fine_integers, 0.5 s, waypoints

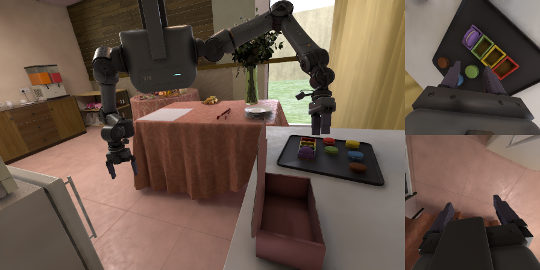R 197 -253 728, 0 0 -100, 0 -100 0, 94. L 391 577 887, 41 -22 -89, -89 14 -44, 53. Base. Camera 994 71 1184, -93 8 -37, 13 99 -11
19682,-25325,72830,31412,4,1,9400,39140,57686,88712,-18376,22241,-6534,5332,0,0,0

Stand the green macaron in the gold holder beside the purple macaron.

19666,-25337,72828,31415,-2,0,9400,40949,58959,87290,-14916,23021,507,5332,-9,7,-3
